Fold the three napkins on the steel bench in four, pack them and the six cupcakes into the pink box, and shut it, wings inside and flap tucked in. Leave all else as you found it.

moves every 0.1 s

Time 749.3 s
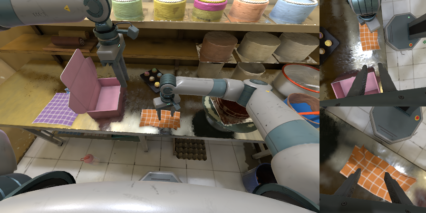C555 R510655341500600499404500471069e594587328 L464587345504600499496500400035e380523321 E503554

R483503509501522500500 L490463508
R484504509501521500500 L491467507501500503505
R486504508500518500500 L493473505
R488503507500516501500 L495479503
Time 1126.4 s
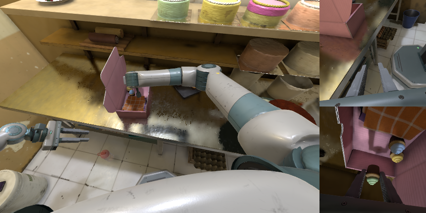C555 R462641408490566575401500486042e554585349 L403657311567570524534500406033e339572220 E488554

R499519500
R499517500
R500512500
R500507500
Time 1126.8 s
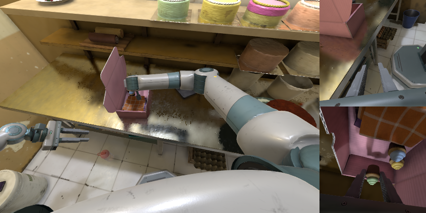C555 R462647409490566575401500486042e552589348 L403657311567570524534500406033e339572220 E488554

R501503499
hold
hold
hold
R501502499
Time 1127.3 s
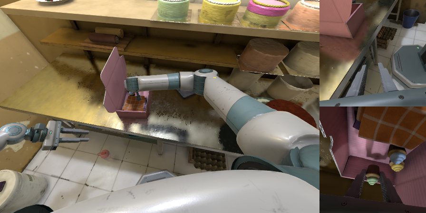C555 R462648409490566575401500486042e552589347 L403657311567570524534500406033e339572220 E488554

R501505499
R500509499
R500511499
R500512499
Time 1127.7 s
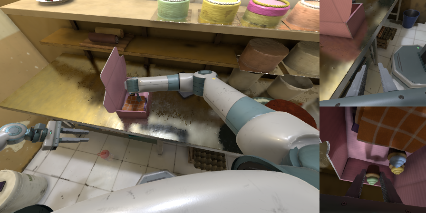C555 R461651408489566574401500486042e552591347 L403657311567570524534500406033e339572220 E488554

R501512500e495505497
R500511500e495503498
R500510499
R500509499
